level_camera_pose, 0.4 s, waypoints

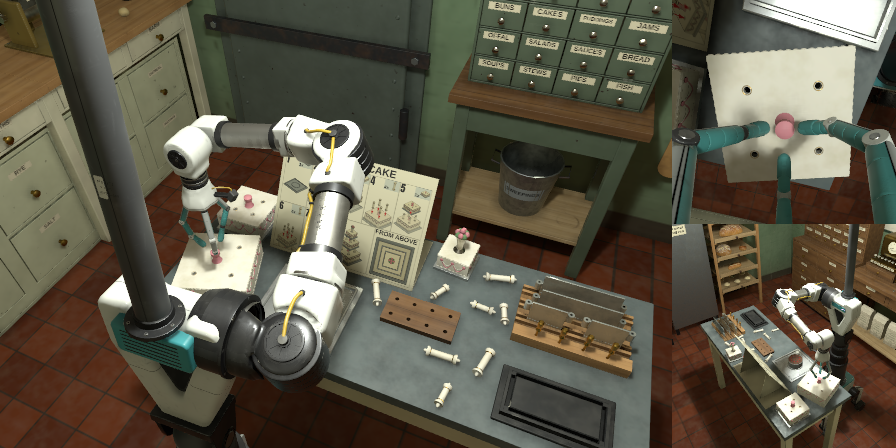R -336 963 917, 0 100 0, -62 0 -78, 35, tips 0 -24 200, 21 12 200, -21 12 200. Base. Camera 1098, -2 70 71, 100 3 0
R416741479500600500438500422035t500500500i500500500m500500500 B500500500

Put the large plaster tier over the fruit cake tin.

R416749479501600500437500422035
